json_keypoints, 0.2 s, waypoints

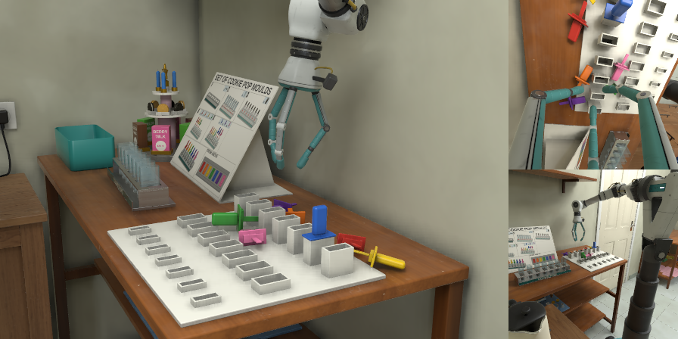R 308 -648 146, -4 16 -99, -19 97 16, 43, tips 0 -28 199, 24 14 200, -24 14 200. Base. Camera -843 -681 419, 97 8 -25, 8 -100 0
{"arm": {"points": [312.6, -667.1, 264.1, 314.0, -678.8, 140.6, 302.0, -618.0, 150.7], "thumb": [0.0, -27.9, 199.5], "index": [24.1, 13.8, 199.8], "middle": [-24.1, 13.7, 199.5]}, "base": [0.0, 0.0, 0.000]}

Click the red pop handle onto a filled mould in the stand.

{"arm": {"points": [285.7, -734.7, 233.0, 277.7, -743.5, 109.6, 282.8, -682.3, 120.7], "index": [24.3, 13.7, 199.8], "middle": [-23.3, 13.1, 199.5]}, "base": [-0.2, 0.0, 0.000]}
